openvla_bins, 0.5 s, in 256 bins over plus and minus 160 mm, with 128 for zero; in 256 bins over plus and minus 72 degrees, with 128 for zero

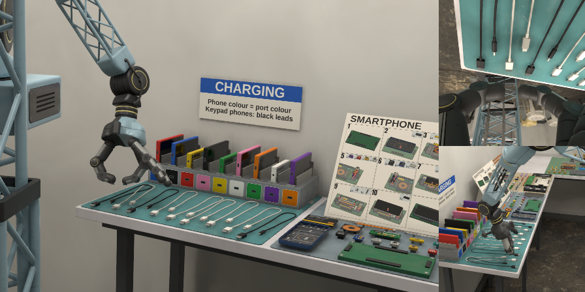R -265 97 1612, -7 98 -21, 98 3 -19, 18, tips 0 -22 158, 30 124 157, 0 19 160, -30 125 157. Camera 495, 5 -98 -20

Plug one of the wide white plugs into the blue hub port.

127 141 131 128 128 128 30 128 128 128 128 128 128 128 128 128 128 128 128
